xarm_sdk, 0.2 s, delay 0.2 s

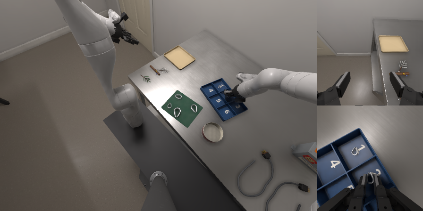R 545 45 39, 27 23 -93, 66 -75 0, 16. L 340 657 167, 72 -13 -68, -12 -99 6, 85. Camera -14 45 685, 29 32 -90, 74 -68 0
right.set_servo_cartesian([545.3, 44.8, 38.5, 179.8, -21.0, 41.3])
right.set_gripper_position(158)
left.set_servo_cartesian([339.7, 656.6, 167.0, 174.9, -47.0, -3.0])
left.set_gripper_position(850)

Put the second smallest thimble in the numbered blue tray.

right.set_servo_cartesian([545.3, 44.8, 31.9, 179.8, -21.1, 41.3])
right.set_gripper_position(311)
